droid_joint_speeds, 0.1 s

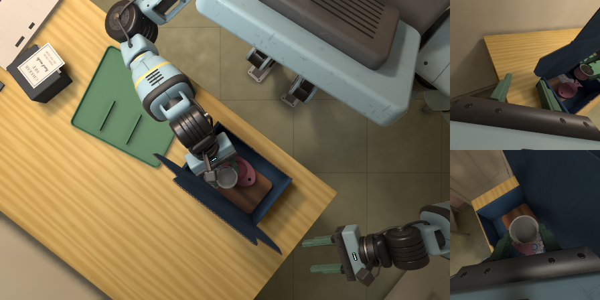R joints 102 21 -66 102 -107 71 6, 528 53 145, 24 60 -76, 94 -35 1, 54. L joints 111 84 -76 118 -87 38 -1, 549 335 206, 70 -48 -52, -57 -82 -1, 54. Torso joints 391. Base. Camera 454 22 1015, 3 -1 -100, -61 79 -2

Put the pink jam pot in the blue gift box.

[0.02, -0.54, -0.11, -0.64, 0.02, -0.13, -0.39, 0.55, 0.00, 0.00, 0.00, 0.00, 0.00, 0.00, 0.00, 0.51, 0.000, 0.000, 0.000, 0.00]
